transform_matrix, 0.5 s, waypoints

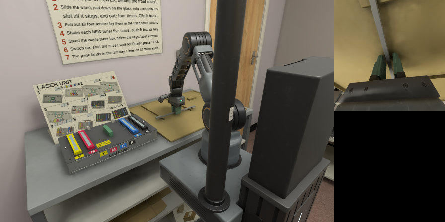R 523 -162 24, 1 0 -100, 100 -1 1, 20. Base. Camera -308 491 495, 75 -52 -40, -59 -81 -4
matrix: 0.008 1.000 0.005 0.523 1.000 -0.008 -0.001 -0.162 -0.001 0.005 -1.000 0.024; gripper: 0.020
base: 0.000 0.000 0.000

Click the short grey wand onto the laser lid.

matrix: 0.008 1.000 0.006 0.523 1.000 -0.008 -0.002 -0.162 -0.002 0.006 -1.000 0.027; gripper: 0.000
